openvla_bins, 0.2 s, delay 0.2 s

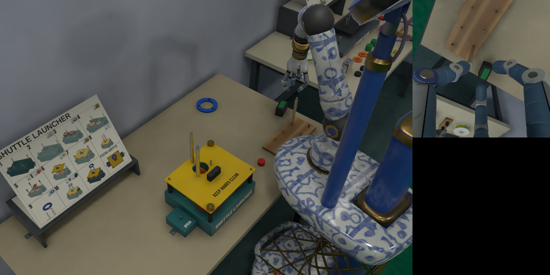R 369 -214 1683, 0 73 69, -81 -41 43, 38, tips 0 -27 147, 23 13 147, -23 13 146. Base. Camera 2022, 0 -71 -70

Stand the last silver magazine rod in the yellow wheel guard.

133 133 139 128 128 128 68 128 128 128 128 128 128 128 128 128 128 128 128
